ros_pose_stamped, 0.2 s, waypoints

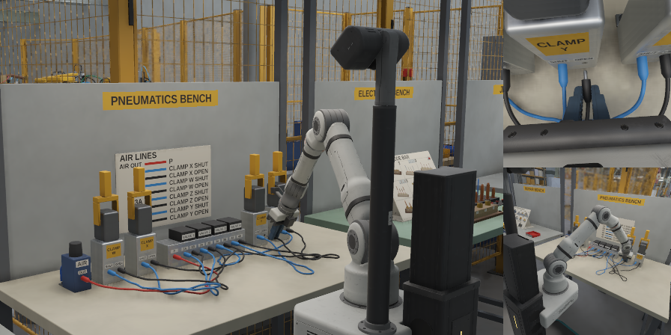R 691 -240 48, 49 1 -87, 3 -100 1, 12. Base. Camera -955 1321 633, 74 -65 -15, -66 -75 0
pose: {position: {x: 0.6909, y: -0.2399, z: 0.0482}, orientation: {x: 0.967, y: 0.014, z: 0.253, w: 0.000}}
gripper: {position: 0.0125}
base: {forward: 0.0000, left: 0.0000, turn_left: 0.000}

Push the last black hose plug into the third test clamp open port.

pose: {position: {x: 0.7000, y: -0.2396, z: 0.0479}, orientation: {x: 0.966, y: 0.014, z: 0.257, w: 0.000}}
gripper: {position: 0.0003}
base: {forward: 0.0002, left: 0.0000, turn_left: 0.000}
